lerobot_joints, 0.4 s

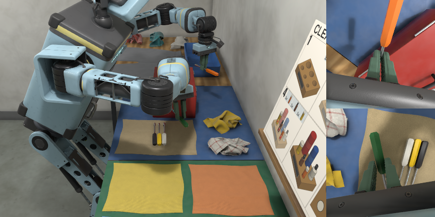R joints 118 22 -93 113 -99 98 -30, 439 -83 108, 13 -19 -97, -86 -51 -1, 18. L joints 131 50 -97 102 -81 91 4, 515 263 186, 0 0 -100, -74 -68 0, 5. Torso joints 384. Base. Camera 529 -1213 769, -12 87 -48, 99 14 0
{"right_j1.pos": 117.9, "right_j2.pos": 22.4, "right_j3.pos": -93.3, "right_j4.pos": 113.3, "right_j5.pos": -99.3, "right_j6.pos": 97.8, "right_j7.pos": -30.1, "right_grip.pos": 16, "left_j1.pos": 131.2, "left_j2.pos": 49.6, "left_j3.pos": -96.7, "left_j4.pos": 101.6, "left_j5.pos": -81.2, "left_j6.pos": 91.2, "left_j7.pos": 4.2, "left_grip.pos": 4, "t1.pos": 383.9, "forward.pos": 0.0, "left.pos": 0.0, "turn_left.pos": 0.0}

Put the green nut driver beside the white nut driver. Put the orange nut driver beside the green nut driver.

{"right_j1.pos": 115.4, "right_j2.pos": 23.0, "right_j3.pos": -93.3, "right_j4.pos": 120.4, "right_j5.pos": -97.6, "right_j6.pos": 100.0, "right_j7.pos": -10.4, "right_grip.pos": 0, "left_j1.pos": 130.7, "left_j2.pos": 48.8, "left_j3.pos": -94.9, "left_j4.pos": 106.3, "left_j5.pos": -80.5, "left_j6.pos": 91.7, "left_j7.pos": -6.0, "left_grip.pos": 0, "t1.pos": 383.9, "forward.pos": 0.0, "left.pos": 0.0, "turn_left.pos": 0.0}
